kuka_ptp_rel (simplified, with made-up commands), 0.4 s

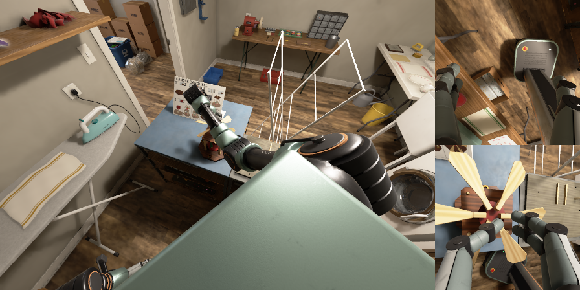R joints 34 6 73 -23 -107 131, 575 -389 1090, -5 -45 -89, -77 -55 32, 11, tips 0 -14 145, 12 13 146, -12 14 147. L joints -36 5 138 2 -102 92, 226 257 1011, 0 4 -100, -3 -100 -4, 126, tips 0 75 145, 12 -74 147, -12 -74 147. Torso joints 934. Base. Camera 111 -43 1684, 45 -35 -82, -61 -79 0

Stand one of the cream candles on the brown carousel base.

R: PTP_REL {A1 -13.04, A2 7.78, A3 16.72, A4 1.29, A5 -2.57, A6 -27.90}
R: GRIP(24.0)
R: SET_thumb({thumb_x 0.0, thumb_y -6.9, thumb_z 0.0})
R: SET_index({index_x 0.0, index_y 7.6, index_z -0.1})
R: SET_middle({middle_x 0.0, middle_y 6.2, middle_z -1.0})
L: PTP_REL {A1 0.14, A2 0.28, A3 -0.13, A4 0.27, A5 -0.04, A6 0.21}
